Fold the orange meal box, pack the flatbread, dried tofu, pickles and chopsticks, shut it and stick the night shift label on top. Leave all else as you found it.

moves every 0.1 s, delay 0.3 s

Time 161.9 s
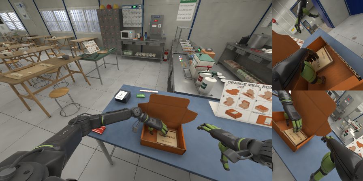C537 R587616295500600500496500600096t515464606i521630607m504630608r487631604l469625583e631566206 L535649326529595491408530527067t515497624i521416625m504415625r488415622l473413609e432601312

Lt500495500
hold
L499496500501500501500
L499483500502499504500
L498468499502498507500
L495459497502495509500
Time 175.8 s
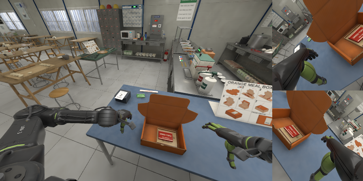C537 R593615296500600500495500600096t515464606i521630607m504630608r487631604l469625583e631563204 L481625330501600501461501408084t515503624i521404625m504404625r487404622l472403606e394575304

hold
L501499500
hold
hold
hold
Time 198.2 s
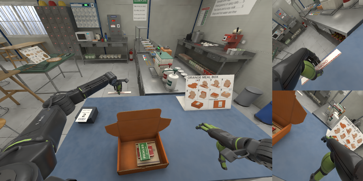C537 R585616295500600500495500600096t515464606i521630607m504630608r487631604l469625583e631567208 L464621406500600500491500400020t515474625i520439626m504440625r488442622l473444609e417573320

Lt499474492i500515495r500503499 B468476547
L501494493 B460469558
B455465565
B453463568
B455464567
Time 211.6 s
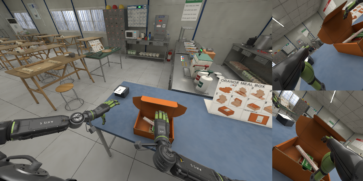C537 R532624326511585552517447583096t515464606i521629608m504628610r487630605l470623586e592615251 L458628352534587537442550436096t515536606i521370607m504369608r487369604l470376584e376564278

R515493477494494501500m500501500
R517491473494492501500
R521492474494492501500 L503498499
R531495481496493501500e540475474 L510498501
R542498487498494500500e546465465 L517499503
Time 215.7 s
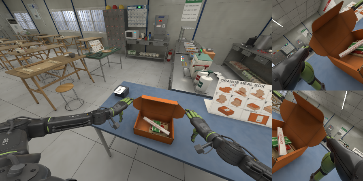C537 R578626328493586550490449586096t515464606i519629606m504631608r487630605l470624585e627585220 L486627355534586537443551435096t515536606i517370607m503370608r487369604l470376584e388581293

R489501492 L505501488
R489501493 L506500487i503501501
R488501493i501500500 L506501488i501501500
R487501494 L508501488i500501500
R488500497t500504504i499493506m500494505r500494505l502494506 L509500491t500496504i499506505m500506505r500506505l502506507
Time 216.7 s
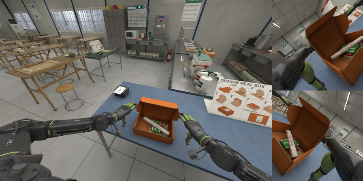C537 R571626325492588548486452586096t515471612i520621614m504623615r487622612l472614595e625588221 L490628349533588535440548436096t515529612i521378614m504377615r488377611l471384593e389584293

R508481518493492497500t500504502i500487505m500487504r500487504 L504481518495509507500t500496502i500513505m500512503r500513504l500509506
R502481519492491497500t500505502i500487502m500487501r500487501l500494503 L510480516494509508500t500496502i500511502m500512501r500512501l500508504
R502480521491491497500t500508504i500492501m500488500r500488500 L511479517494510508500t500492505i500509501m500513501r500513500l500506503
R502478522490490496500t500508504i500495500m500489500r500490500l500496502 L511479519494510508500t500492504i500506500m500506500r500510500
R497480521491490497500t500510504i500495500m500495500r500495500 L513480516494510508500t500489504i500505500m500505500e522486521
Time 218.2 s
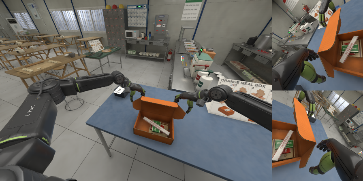C537 R573607349497600505447494584072t515503625i521589625m504590625r487591622l472593608e620560257 L503608370506600502409506460066t515494625i521414626m504411625r488409622l472407608e414555320

Rm501500500
R500499499 L500499499
R494499497 L504499495
R487500494501501501500 L509500489500501499500
R484500493 L512500486
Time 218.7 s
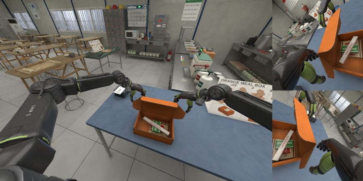C537 R573607350497600505447494584072t515503624i521590625m504590625r487591622l472593608e620560259 L503608370506600503409506460071t515496624i521410626m504410625r488409622l472407608e415555321

R484500493501501501500 L513500486501501499500
R481499494 L515500485
R478500495 L516501483e509497504
R477501496501500500500 L516500483500500499500t501500501e509496504
R479501495502500501500t501502500 L515501484501500498500e506500503
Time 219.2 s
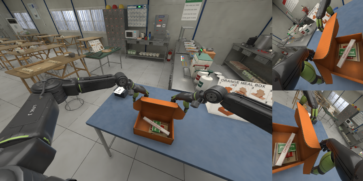C537 R566608347496600506448492585073t515503624i521590625m504590625r487591622l472593608e620560259 L509609365507600503408508461072t514497624i521410626m504410625r488409622l472407608e416555321

R484503491505499503500 L508503484502501495500t503498501e496504499
R490506486508498505500t503505501 L500506482504502491500t504496501
R494508482509497506500t503505501 L495509482504502490500t504495501
R495508481509497507500 L494509482504503489500t504495501
R495509482509497507500t504505501e510511479 L494509483504504489500t503496501i500501500m500501500r500506500l500506501
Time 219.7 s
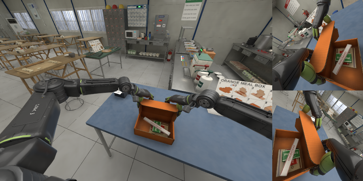C537 R556609344493599512447486584075t513501624i521590625m504590625r487591622l472593608e619561260 L515610356513599505408514463075t513500624i521410626m504410625r488409622l472407608e417554322

R496511484508496506500 L494511484503504490500t502491500i500505500m500503500
R497512485508495506500 L494512486503505491500t501485500i501509500m500505500
R497512486508495506500t504503500 L495513486503506491500t501484500i501510500
R498512487506495506500 L495513487502506492500t500489500m500504500r500502500l500501500
R498512490505494505500 L495513490501506493500t499496499m500503499r500505500l500504500
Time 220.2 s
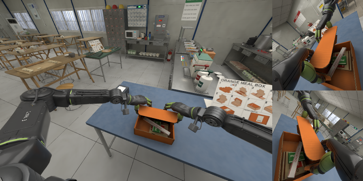C537 R553614336481594527444467576072t514504625i521590625m504590625r487591622l472593608e625567249 L513615348532594510411533470070t514496625i520411625m504411625r488414622l473413609e406561316

R499511492505494504500 L496512492501506494500t498501499i501506500m500502500l500504500
R500511493505494504500t501502500e501507493 L496513493501506495500t498502499i501504500
R500510493503495503500t500498501i500504500m500504500r500503500l500503499e499516492 L495511494501506497500t499500500i500502500m500499500
R500504495497497499500t499497501e499500502 L496506496498504503500t501497501i500501500r500499500l500499500
R500499497491499495500t499493500i500506500m500507500r500506500l500505498 L497501498495501510500t501498501i500499500m500498500r500496500l500497500
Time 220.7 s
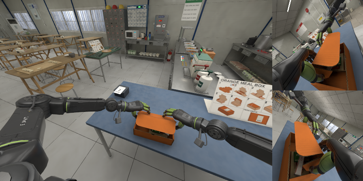C537 R552621331469589534440454565071t517504624i521590625m504590625r487591622l472593608e626569243 L511622343546588510414547481061t514491624i521413625m504417625r488419622l473417609e401567312

R501497498488501493500t500494500i500504500 L497498499495500513500t502500500i500498500m500496500r500494500l500495500
R502498498488501492500t500492499i500506500m500507500r500507500l500505498 L496499499495499513500m500497500r500496500l500498500
R502498497489501492500t499495499m500504500 L497500498495499513500t502502500i500499501m500496500r500496500l500496500
R501497496489502493500t499496499i500505500m500505500r500505500l500504498 L498499498494498514500t501509500i500495501m500491500r500489500l501493498
R499494497488506494500 L499496497494494513500t500515499i500491500m500485500r500483500l500488496e514479511
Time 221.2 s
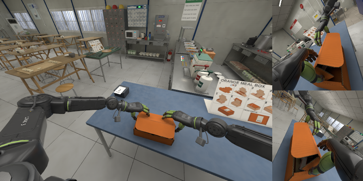C537 R553623329473594522436465568087t516496625i521597625m504597625r487597622l472598606e626566245 L509624342536593503408535482068t514493625i521407625m504413625r488415622l473413609e402567312

R496493497487509494500t500497499i500503499m500504500r500504500l499504498 L501494496494491512500t500508500i500495500m500493500r500492500l500492497e513477510
R496492497488510494500 L502492495493490512500t500510499i500492498m500490500r500492500l499490495
R496492496488510495500t500496499i500504499m500504500r500504499l500503498 L502492494493489512500t500507499i501492497m500493500r500493500
R496493495488510495500 L501492494493489512500t500507498i501490496m500493499r500492499l499494497
R497492495488510494500t500497499i500504498m500504498r500504498l500504497e489484517 L500492494493490512500t500505498i501491496m500495498r500494498l499494497
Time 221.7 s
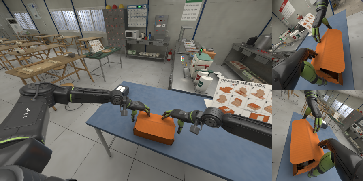C537 R552621327486599502441490580096t515490623i521604625m504604625r487605622l472603603e624558252 L508622340514599493405511470091t515505624i521397625m504401625r488400622l473402605e408556317

R497492495488510494500t500498499 L500492494494490512500
R496493495489511496500 L500493494494489510500i500502501l500496498
R495496496493513499500l500502499 L502496494495487505500i500506502
R494497497497514501500t500501500i500498501m500499501r500499501l499503498 L504497494497486500500i500507503m500502501r500501500l500501500
R493498497498514502500i500498501 L504498493497486499500i500507503l499500500
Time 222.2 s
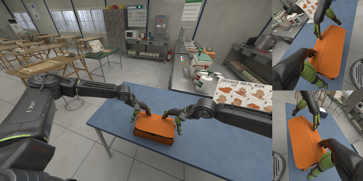C537 R551618324493598482458514590096t515485622i521610622m504609624r487610620l473604602e620551259 L507619337494598481414486451096t515515622i521384620m504390623r488390620l472394601e416549321

R493498497498515503500i500498501 L503498493497485499500l499498499
R493499497499515503500 L503499494497485498500i500505502l500498499
R494499497499513502500 L503499494498487498500l500498499
R497498498499507501500e497497503 L502499496499493500500
R499499498500502500500 Le503498501
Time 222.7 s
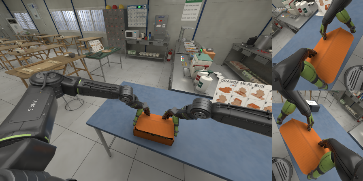C537 R548617323484596478483519597096t515486622i521608623m504608624r487609621l472605602e618550262 L509618334500596474430481431096t515515622i521391623m504392624r488391620l472394601e418547322

L499499499500500500500
R500499499
hold
hold
Li499501500
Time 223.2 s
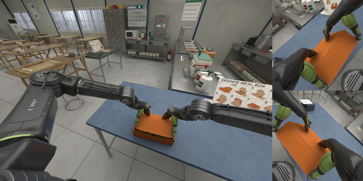C537 R546616323481596480492519598096t515486622i521608623m504609624r487609621l472605602e617548262 L510617333504596472437481425096t515515622i521393623m504392624r488391620l472393601e419546322

R500499498 L500500498
hold
L499499498i500500501
L499499498
hold
Rt500501501i500498501m500497501r500497501l500499501 Lt500498501i500503501m500502501r500501501l500503502
R499501499503499501500t500502500i500499500m500498500 L500501498502499498500t500496501m500501500r500503501
R499503499508498501500t500508502i500496501m500496500r500495501l500497502 L501504497506499495500t500488503i500506502m500503500r500505501l500504502
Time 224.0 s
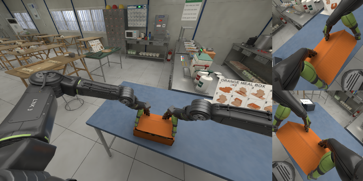C537 R546616322481596479492519598096t515486622i521608623m504609624r487609621l472605602e617548262 L510617333504596472436481425096t515515622i521392623m504391624r488391620l472393601e419546322

R499504498511498501500t500513503i500494502m500495501 L502505496508499494500t500483504i500509503m500504501
R499504498511497501500t500514503i500493502r500496500l500497502 L502505495509499493500t500483503i500510503m500504501r500504500l500502501
R500505499510496502500t500511503i500493503m500495501r500496500l500497502 L501505497508501493500t500493502i500505502m500501501r500502500
R500506500510496502500t500515502i500489502m500491500r500493500l500495503 L501506499507504493500i501506501m500505501r500508500l500506503
R501507500510496502500t500507501i500493501m500493500r500493500l500494503 L501507500507505493500
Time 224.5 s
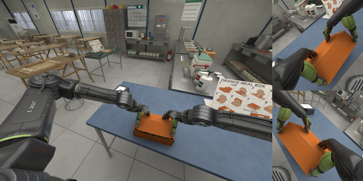C537 R546618323480598491489507599093t515495624i521603625m504604625r487604622l472602603e619551260 L511619332511598481437492423093t515504625i520397625m504395625r488396621l472398603e416549321

R501507500509495502500t499500500i500499500m500498500 L500507500507505493500m500504500
R501507501508493502500t500499500i500499500m500500499r500496500l500497501 L500507501506507494500
R501508504507490502500t499500500 L501507503505510495500
R502508505504486501500m500499500e500493501 L502507505503514498500t500499500i500501500r500501500e502493501
R502507506501483500500e499491504 L502507506500517500500e509480505
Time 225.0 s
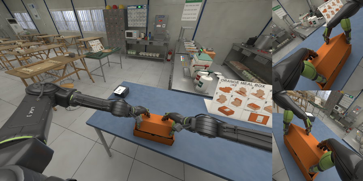C537 R546621324477597506480489597079t516502626i521596626m504596626r487595622l472595607e623558254 L511623333523597493431511428083t515500626i521403626m504401626r488404621l472404606e411557319

R502506505502486498500e494483511 L502506505502514501500m500501500e510484505
R500508501504490495500t497501499i501498500e495489510 L501508500506510502500t498498500i501503501l500501501
R498508496500497493500t497503500e496499508 L500508495503503505500t497496500i502505501
R496507493493506494500t496505500i501496501m500498500e494501510 L499507492497494509500t496494500m500502500
R496505492489510495500t497508500i501494501m500497500r500499500l500499501 L499505491493490511500t496493500i502507501
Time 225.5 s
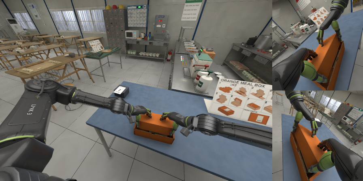C537 R547625327476597508457483589081t519501626i520598626m504596625r487593622l473594607e622555255 L512626336524597494417517448085t519501626i519400625m504401625r488405621l472404606e411553319

R496503492488511495500t498508500i501493501m500495500 L499503491493489511500t497492500i501508501m500504500r500501500
R496506488491512496500t498508500i500494500 L497506488495488508500t499492500i500508501m500505500r500502500l500501500
R495509483495512498500t499508500i500494500m500494500r500497500l500498501 L495510483497487504500t500492500i500507500m500506500r500499500l500499500
R495512482498509499500t499491499i500503499m500499501r500503500l500503499 L495512483499491501500t500492499i500506500m500507500r500499500
R496513487 L496513487500496500500t499511499i500495499m500503501l500499500
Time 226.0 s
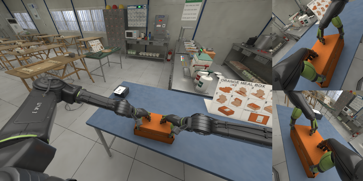C537 R546628323486599498469498595072t516507626i521592626m504596625r488592622l473594608e620555259 L511629332510599491423502436075t516494626i521406626m504401625r488406621l472405607e416553321

R498510493500501500500 L498510493
Rm500501500
R499506498 L499506498498500501500
hold
Rm501499502 Lm501502502
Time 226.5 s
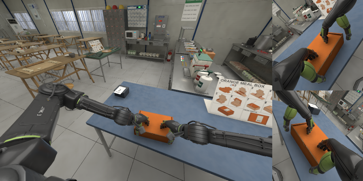C537 R545633318487599498480499598080t515500625i521594625m504595625r487595622l473596607e620561260 L510634327510599492430501428078t515499625i521406625m503405624r488405621l472404607e417559322

R500499500500500500500 L500499500500500500500
hold
hold
hold
Rm500501501 Lm500499500
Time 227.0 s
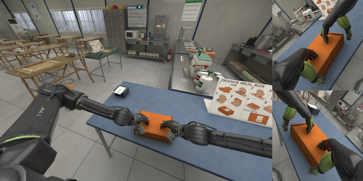C537 R545632318487599500480498598080t515499625i521594625m504594625r487595622l473596607e620561259 L510633327511599493431503428080t515501625i521405625m504406626r488405621l472404607e416560322

R499502498498499500500 L500502497498500501500
R499505497497499500500 L500506496497501502500
R499507497496499500500 L500507496496501502500
Lm501500501
hold
hold
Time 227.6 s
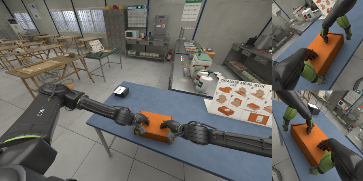C537 R545632318487599499480499598080t515499625i521594625m504595625r487595622l473596607e620561259 L510634327510599492430501428081t515501625i521405625m503405625r488405621l472404607e417559322

R499495497 L499495497m502501502
R499481497 L498481497
R503463496m500499500 L495463497
R508455492t500504500i500495500m500497499r500495500l500496502e509467486 L488454499500500500500t500496499i500506500m499505499r500507500l500505502e483469491
R516468489500501499500 L477467517503498500500t500490499i500512500m499511499r500513500l500511502e477477486
R523488490500502498500i500495500m500496499r500495500l500496502 L468486539505495499500t500490500i500512500m499511499r500513500l500511502e472492482
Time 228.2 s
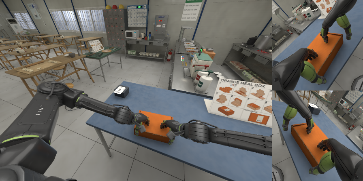C537 R544629317487599496480501598080t515499625i521594625m504595626r487595622l473596607e620558259 L509630326509599489431498428081t515501625i521405625m505405626r488405621l472404607e416557321

R527499493500503498500t500503500i500495500m500495500r500495500l500496501 L464496550506493498500t500488500i500512500m500512500r500512500l500513500e472499481
R528500494500503497500t500503500i500495500m500495500r500495500l500495501 L463498552507493498500t500488500i500512500m500512500r500512500l500512500
R528498493500503497500t500503500i500495500m500495500r500495500l500496500 L464496551508493499500t500490500i500512500m500512500r500511500l500511500
R527498491500503497500t500503500i500495500m500495500r500495500 L464497549507493499500t500490500i500505500m500505500r500505500l500505500
R527498491501503497500t500503500i500495500m500495500r500495500l499502499 L464496549507493498500t500496500i500505500m500505500r500504500l500503500
